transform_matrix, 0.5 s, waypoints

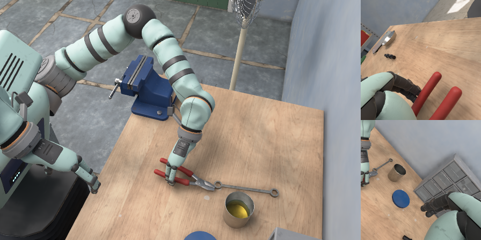R 392 -104 264, 0 0 -100, 100 0 0, 81, tips 13 -10 103, 18 89 104, 3 90 105. L 539 106 28, 0 0 -100, 15 99 0, 48, tips 14 -13 104, 18 -74 107, 4 -73 105. Camera 667 -342 813, -17 62 -77, 96 28 2
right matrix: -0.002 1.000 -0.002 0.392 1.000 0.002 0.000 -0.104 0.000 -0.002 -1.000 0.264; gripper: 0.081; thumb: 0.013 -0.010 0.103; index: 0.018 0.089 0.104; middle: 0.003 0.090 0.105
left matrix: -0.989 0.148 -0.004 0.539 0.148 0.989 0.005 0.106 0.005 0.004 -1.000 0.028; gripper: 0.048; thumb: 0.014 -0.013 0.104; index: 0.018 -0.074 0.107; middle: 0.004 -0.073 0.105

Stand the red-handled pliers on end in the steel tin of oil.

right matrix: -0.002 1.000 -0.001 0.392 1.000 0.002 0.000 -0.104 0.000 -0.001 -1.000 0.264
left matrix: -0.938 -0.022 -0.346 0.556 0.120 0.915 -0.384 0.109 0.326 -0.402 -0.856 0.141; gripper: 0.032; thumb: 0.015 -0.042 0.096; index: 0.017 -0.060 0.107; middle: 0.004 -0.057 0.102
